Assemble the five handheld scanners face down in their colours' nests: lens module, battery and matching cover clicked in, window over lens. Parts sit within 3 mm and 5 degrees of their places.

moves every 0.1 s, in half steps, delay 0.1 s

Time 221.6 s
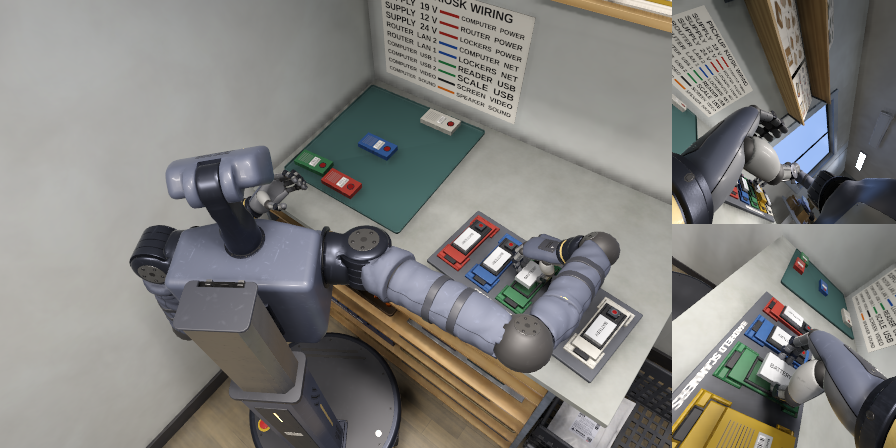C554 R582772395499600500431499572034t515521624i524571625m506571625r490543556l478542551e551702325 L442720432571462441451534420052t515486624i521420625m504420625r488419622l473417609e359792385

hold
hold
R498510502
R498518502500502500500
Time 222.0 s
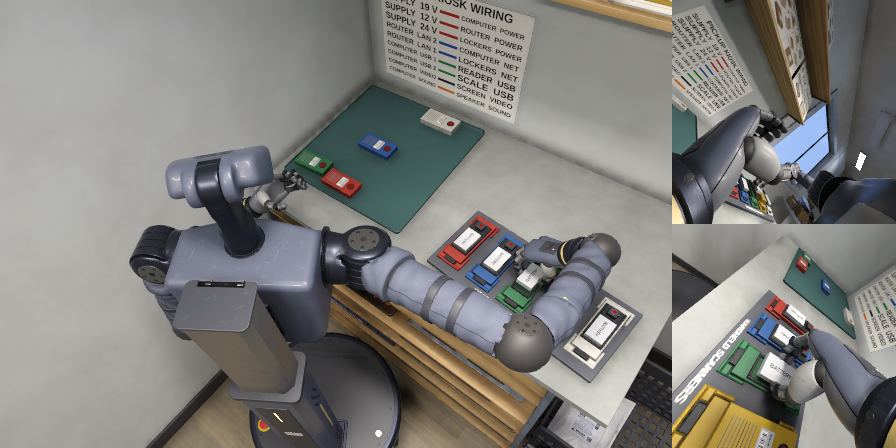C554 R583772395500600500430500572034t515521624i524571625m506571625r490543556l478542551e551702326 L442720432571462441451534420052t515486624i521420625m504420625r488419622l473417609e359792385

R500520500
R500516500
R500512500
R500510500
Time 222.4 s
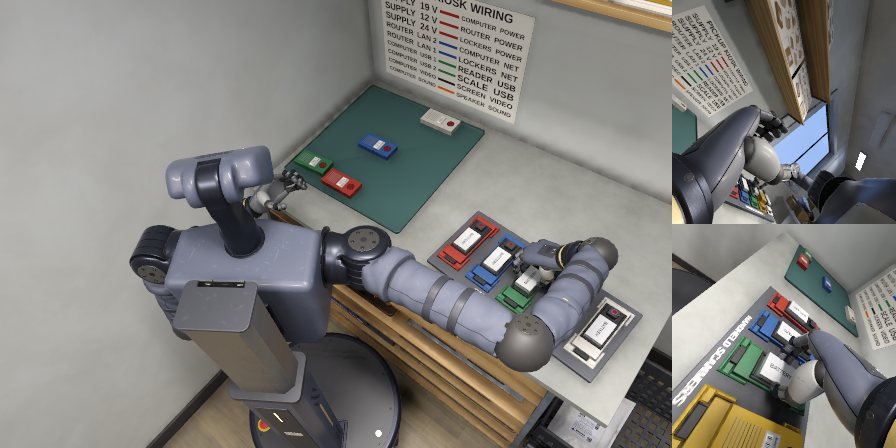C554 R582777395500600500431500572034t515521624i524571625m506571625r490543556l478542551e552704326 L442720432571462441451534420052t515486624i521420625m504420625r488419622l473417609e359792385

R500508500
R500508500
hold
hold
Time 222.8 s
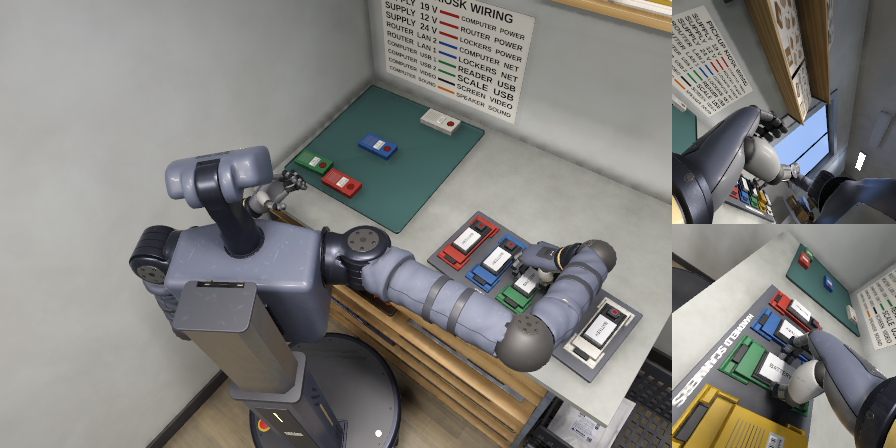C554 R582778395500600500431500572034t515521624i524571625m506571625r490543556l478542551e552704326 L442720432571462441451534420052t515486624i521420625m504420625r488419622l473417609e359792385

hold
R502500500t500512498i499495499m500494499
Rt500501500i500500501m500499500
R500498500t500498500i500502500m500501500
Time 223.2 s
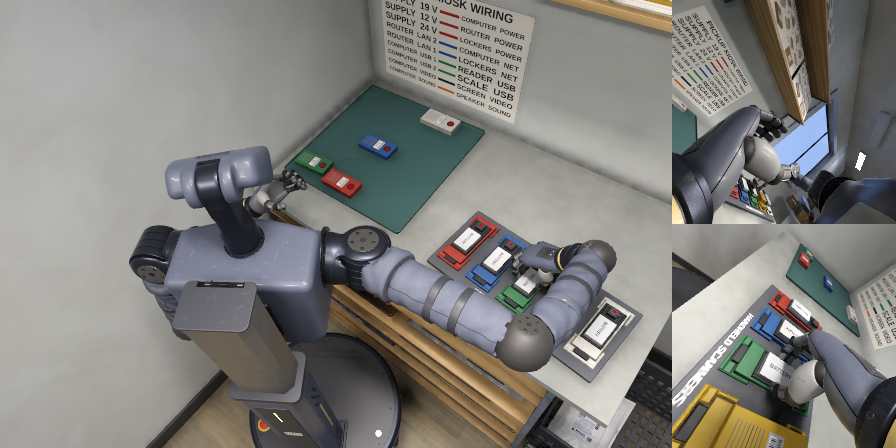C554 R582778395500600500431500572035t515521624i524571625m507571625r490543556l478542551e552704326 L442720432571462441451534420052t515486624i521420625m504420625r488419622l473417609e359792385

R500498500500500500500t500497500i500503500m500503500
Rt500497500i500503500m500503500
R500496500i500503500
R500484500m500502500r500499502l500499501
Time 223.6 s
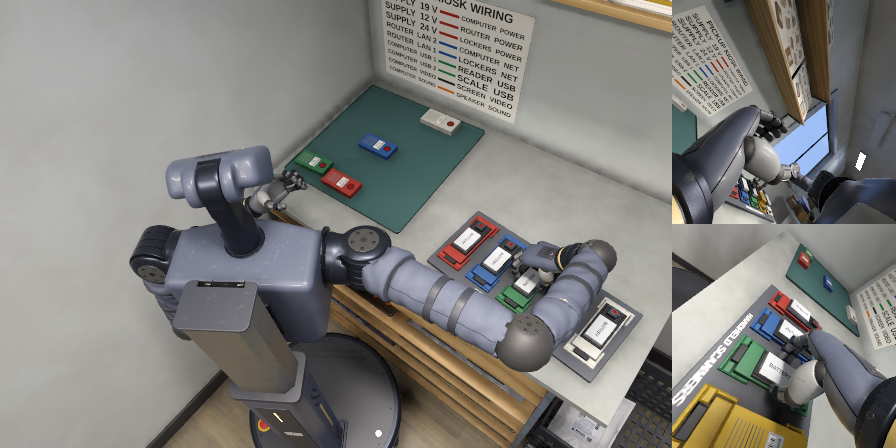C554 R583778395500600500431500572042t515517624i524575625m507574625r490543556l478542551e552704326 L442720432571462441451534420052t515486624i521420625m504420625r488419622l473417609e359792385

R498476502m500502500r500499504l501498503
R488480512504500503500i500501500l501497504
R480488523507500507500r500499506l501499505
R480496527507500507500m500501500
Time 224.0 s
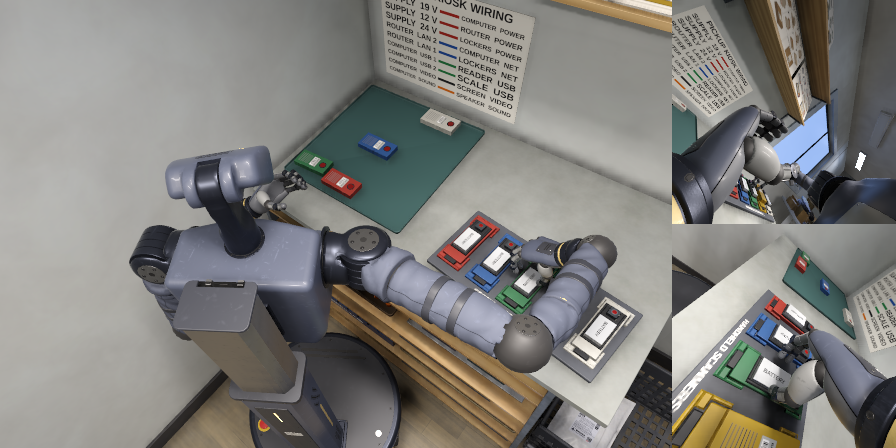C554 R581774397499600502431498572044t515517624i524576625m507576625r490541560l479539554e551703326 L442720432571462441451534420052t515486624i521420625m504420625r488419622l473417609e359792385

R483502522505500505500r500499505l500499503
R490508513r500500502l500500502
R495512503502500502500r500500502l500500502
R498516500
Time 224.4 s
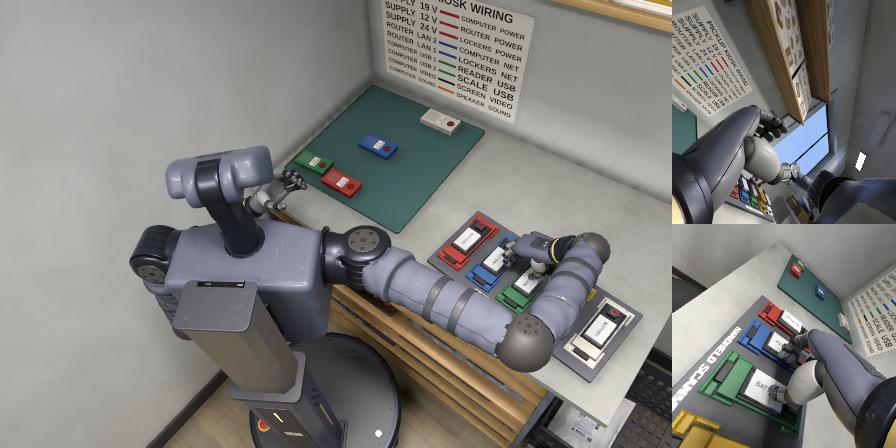C554 R578775401495600505431493572045t515516624i524576625m507577625r490540565l479539558e552705326 L442720432571462441451534420052t515486624i521420625m504420625r488419622l473417609e359792385

R500522500
R500530500t500501500
R502536500
R502536498
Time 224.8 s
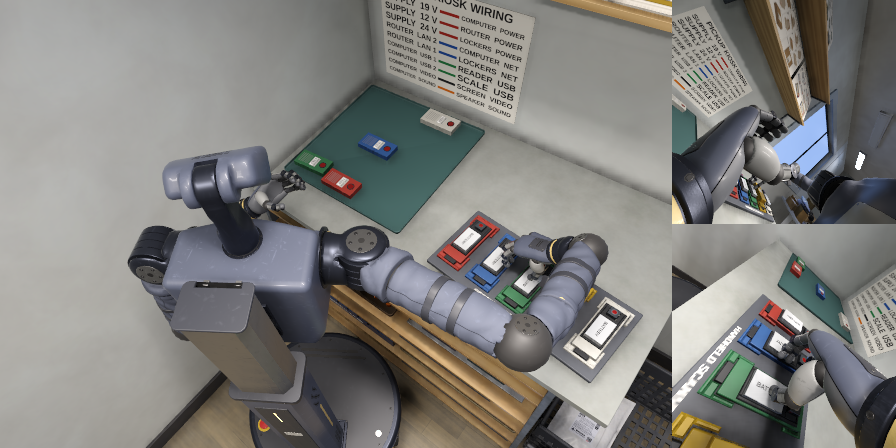C554 R577775401497600505431494572046t515516624i524576625m507577625r490540566l478539559e553705327 L441720431571462441451534420052t515486624i521420625m504420625r488419622l473417609e359792385

hold
Rt500502502
hold
R502530498503500505500
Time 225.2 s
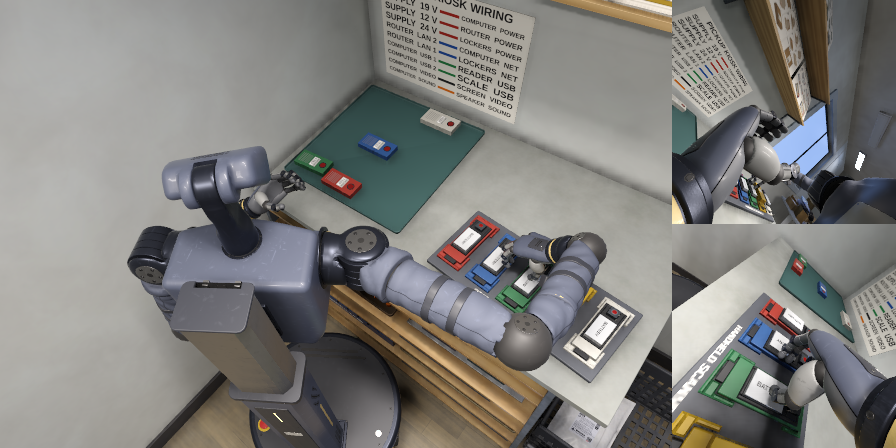C554 R578776401498600504431496572045t515516623i524576625m507577625r490540566l478539559e553705327 L441720431571462441451534420052t515486624i521420625m504420625r488419622l473417609e359792385

R502510500498500502500
R501484506494500497500t500496502i500505500m500505500
R499458522498504498500t500487501i500512500m500512500
R494442540502510500500t500488500
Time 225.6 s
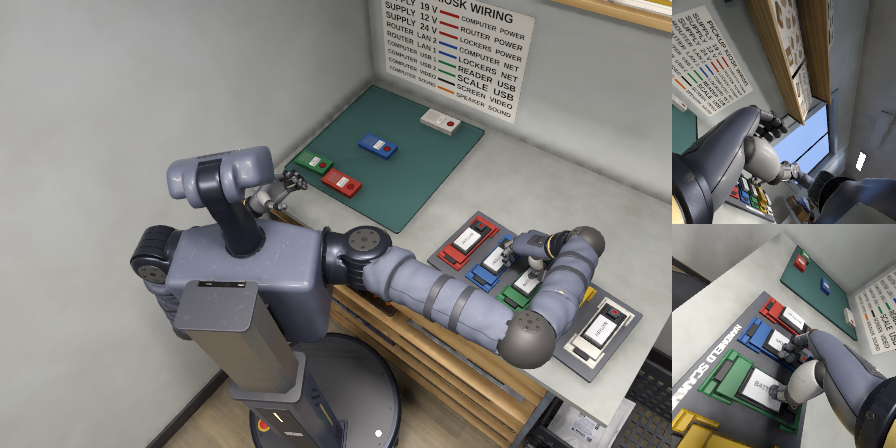C554 R578773402500600499431501573049t515515626i524579625m507579625r490540566l478539559e552703327 L443720432571462441451534420052t515486624i521420625m504420625r488419622l473417609e359792385

R490460565502518502500t500492499
R492488592500524502500
R493502612500528500500
R490502620500530500500
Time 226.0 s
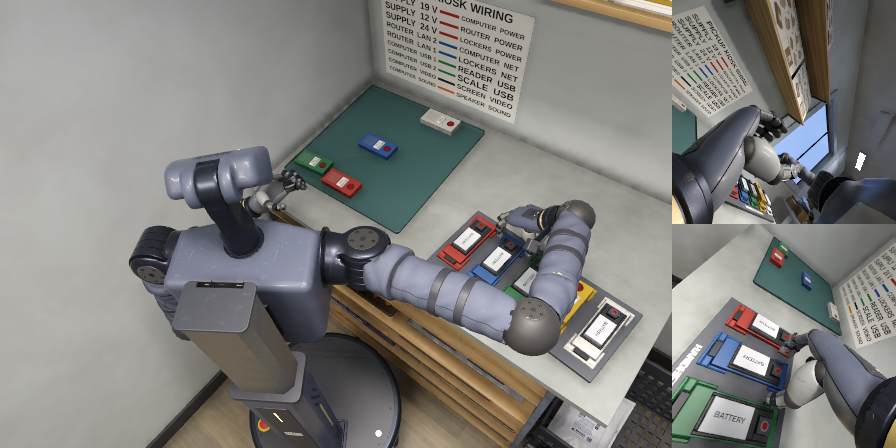C554 R576767418500600499443500582068t515505625i524588625m507589625r490540566l479539559e556701332 L442720432571462441451534420052t515486624i521420625m504420625r488419622l473417609e359792385

R482498623502532498500
R478498622502532498500
R474500621500532498500
R470502621500532498500
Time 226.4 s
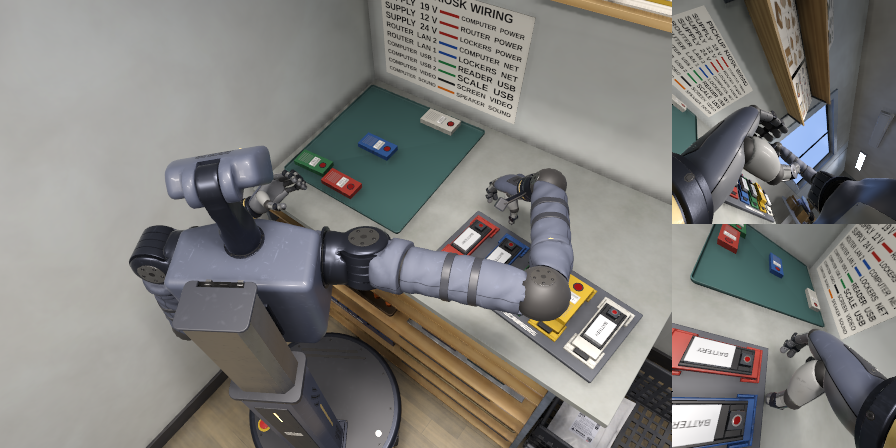C554 R573766445500600500464500593068t515505625i524588625m507589625r490540566l479539559e564702347 L442720432571462441451534420052t515486624i521420625m504420625r488419622l473417609e359792385

R462500620502532498500
R454498617502532498500
R445500613502532498500
R439500608500534498500
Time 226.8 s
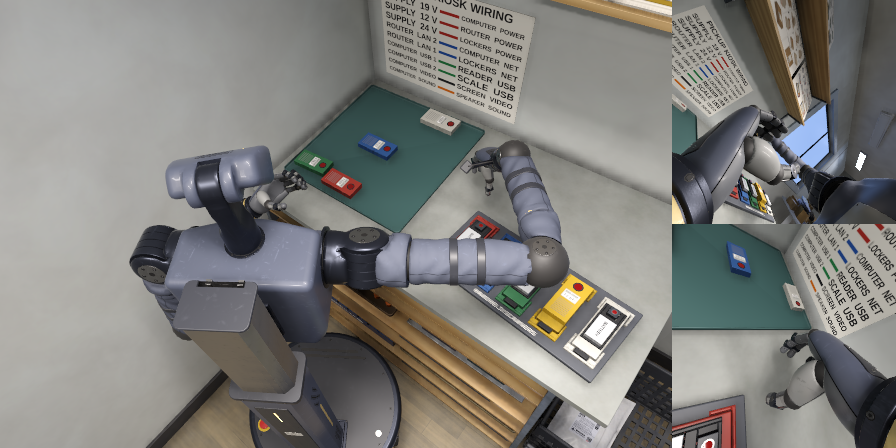C554 R564767471500600500487500599068t515505625i524588625m507589625r490540566l479539559e569707366 L442720432571462441451534420052t515486624i521420625m504420625r488419622l473417609e359792385

R432500603500534498500
R424498600502532498500
R415500593502532498500e482534609
R410498586500534498500
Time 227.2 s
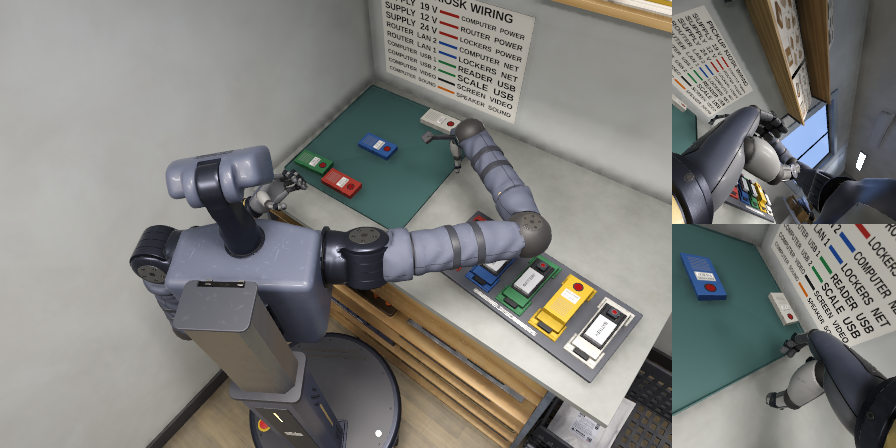C554 R546767495499600500514500599068t515505625i524588625m507589625r490540566l479539559e568719394 L442720432571462441451534420052t515486624i521420625m504420625r488419622l473417609e359792386

R405498581500532498500
R400500574500532498500
R397500570500532498500
R393500565500532498500
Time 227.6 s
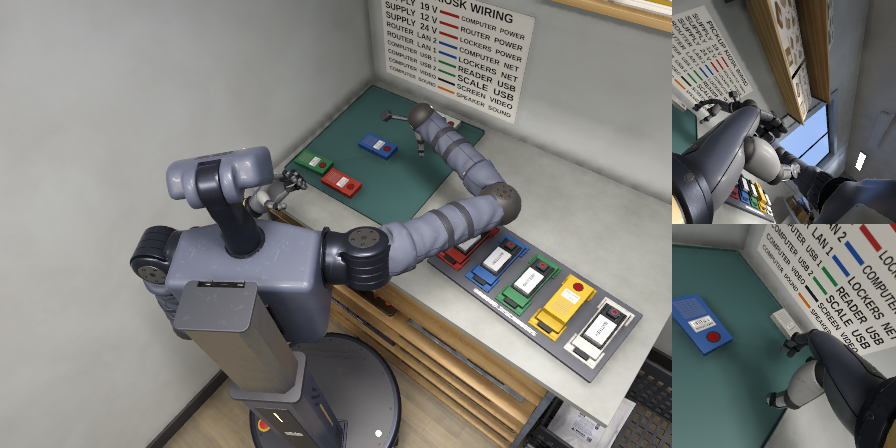C554 R527767510500600500535500594068t515505625i524588625m507589625r490540566l479539559e561724413 L442720432571462441451534420052t515486624i521420625m504420625r488419622l473417609e359792386

R392504561500532500500
R394510557502532500500e409510596
R406528549500526498500e412512578
R423542539500522498500e421518557
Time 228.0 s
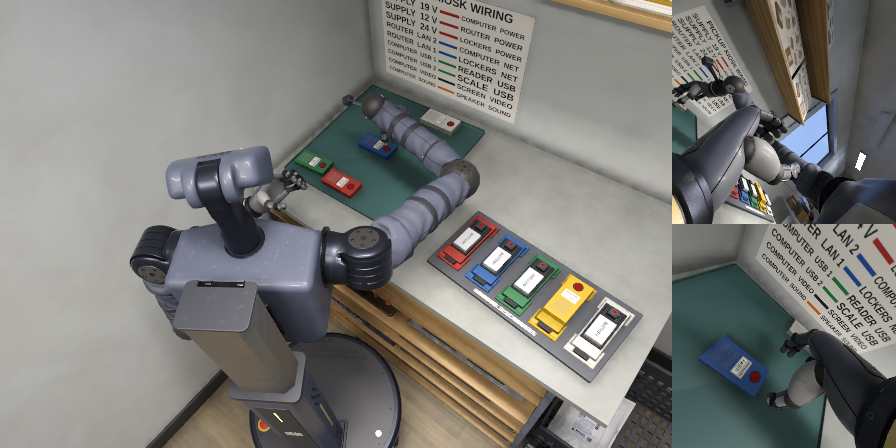C554 R504768523500600500556500583068t515505625i524588625m507589625r490540566l479539559e543727436 L442720432571462441451534420052t515486624i521420625m504420625r488419622l473417609e359792386

R448544527500516500500
R469536516502508500500
R489522506
R498506500500500500500
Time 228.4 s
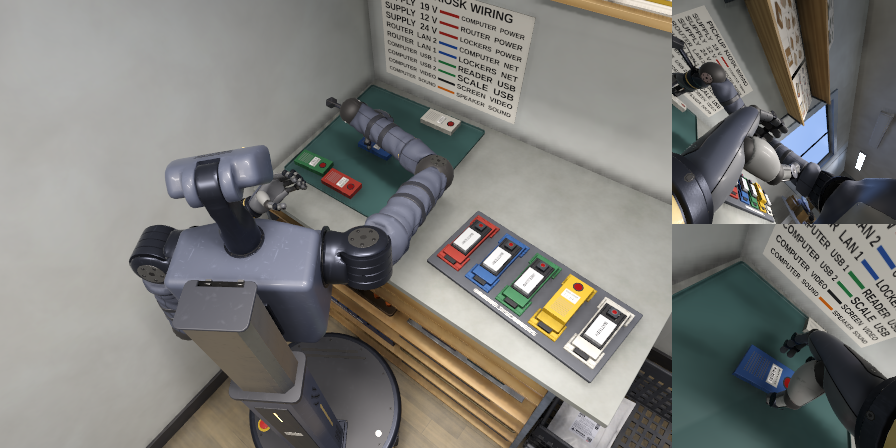C554 R494777529500600500564500577068t515505625i524588625m507589625r490540566l479539559e529732446 L442720432571462441451534420052t515486624i521420625m504420625r488419622l473417609e359792385

hold
R500498500
R500500500
R500508500
R500516500
